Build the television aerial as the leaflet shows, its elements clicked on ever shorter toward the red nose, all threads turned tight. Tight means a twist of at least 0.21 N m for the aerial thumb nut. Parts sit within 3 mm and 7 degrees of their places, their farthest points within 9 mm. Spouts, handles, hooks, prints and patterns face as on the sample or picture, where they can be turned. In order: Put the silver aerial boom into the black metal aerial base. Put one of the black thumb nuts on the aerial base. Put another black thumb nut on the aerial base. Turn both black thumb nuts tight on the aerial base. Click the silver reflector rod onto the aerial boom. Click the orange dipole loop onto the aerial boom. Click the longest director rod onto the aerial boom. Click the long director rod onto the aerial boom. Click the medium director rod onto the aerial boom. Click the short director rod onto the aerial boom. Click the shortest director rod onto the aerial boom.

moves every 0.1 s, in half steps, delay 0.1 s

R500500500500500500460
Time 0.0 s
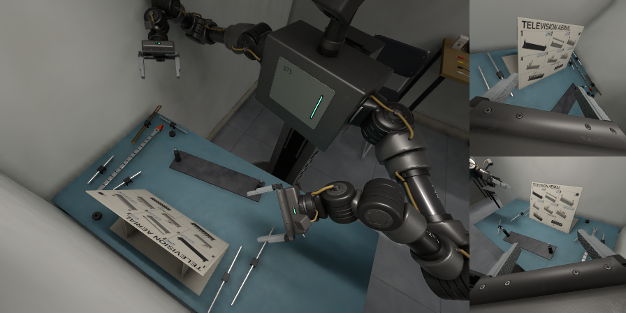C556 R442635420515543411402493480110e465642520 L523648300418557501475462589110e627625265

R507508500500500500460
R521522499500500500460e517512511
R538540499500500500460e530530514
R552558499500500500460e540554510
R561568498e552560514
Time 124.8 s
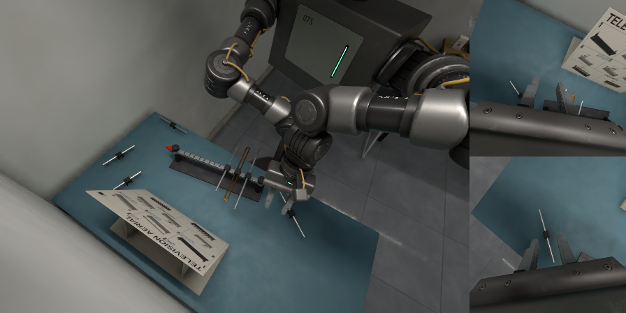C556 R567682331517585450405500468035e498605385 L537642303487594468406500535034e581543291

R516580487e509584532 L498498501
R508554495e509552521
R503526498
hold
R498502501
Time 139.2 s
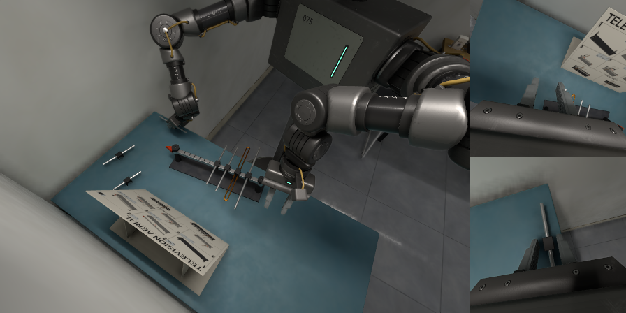C556 R438712434452582531554500584034e450605439 L537642304487594468406500535034e581543291

R500500500500500500466
hold
hold
hold
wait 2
R502486499
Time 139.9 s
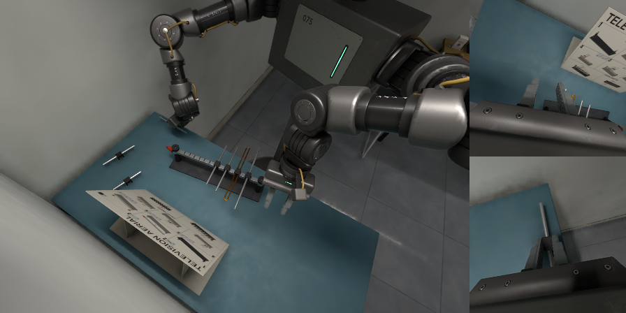C556 R438712434452582531554500584018e450605439 L537642304488594468406500535034e581543291

R505460497
R508438490500494500500
R511428483500480500500
R514430477500470500500
R516440470500462500500
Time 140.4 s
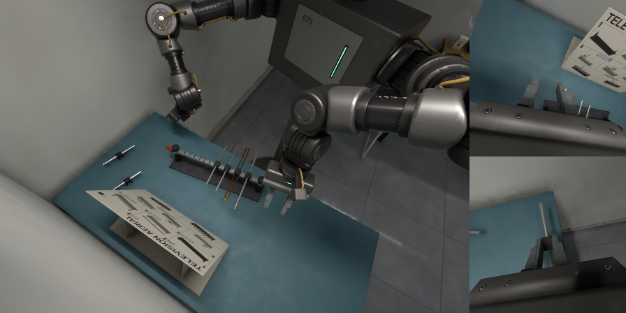C556 R440698430449582525544500590018e448595440 L537642304488594468406500535034e581543291

R519452466502460499500
R524458460500460500500e503464479
R529464457500460500500
R533470455500460500500
R533476452500460500500
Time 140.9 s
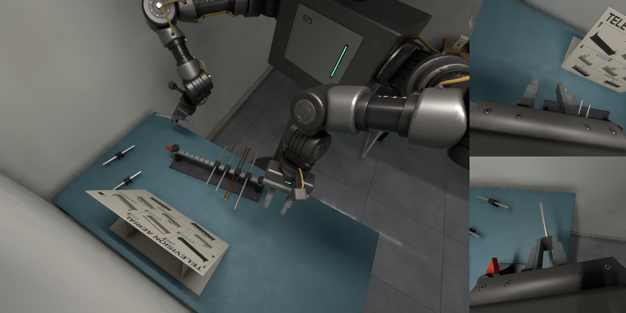C556 R446688420443582506510500599018e448587435 L537642304488594468406500535034e581543291

R534482449500460500500
R537486450500460500500
R538486449500460500500
R538486449500460500500
R539486446500460500500
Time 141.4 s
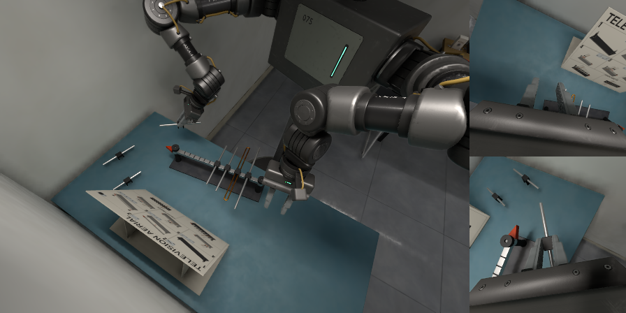C556 R454684409444582488479500598018e450585430 L536642304488594468406500535034e581543291

R538488449500460500500e505492490
R538488449498460501500e499494496
R539486450497460499500e498492508
R541486449499460498500
R540488452500460500500
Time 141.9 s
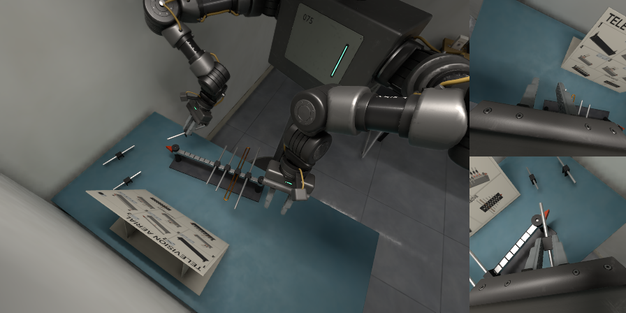C556 R464681396451582469447500585018e451584428 L537643304488594468406500535034e581543291

R541488449500458500500e481518541
R544490450499458498500e479532556
R542492451499460498500e481532551
R542498451499460498500e487530542
R544504450500458500500e489530534
